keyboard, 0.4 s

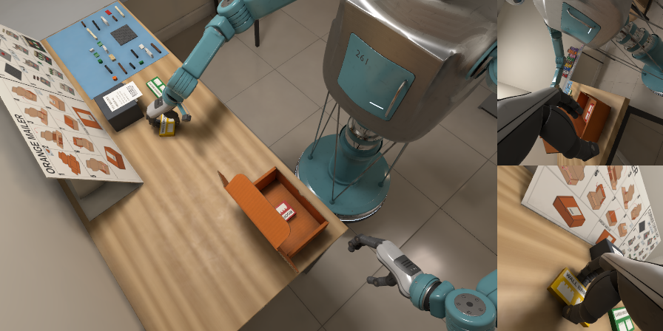R -330 876 606, 0 99 11, -100 0 -5, 47, tips 15 13 124, 21 75 125, 4 75 125. L 219 739 116, -42 91 6, 35 22 -91, 60, tips 15 -9 124, 21 -84 126, 4 -85 125. Base. Camera 892, -5 89 45, 100 6 0

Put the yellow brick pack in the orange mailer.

R> d2 r37 q4 x15
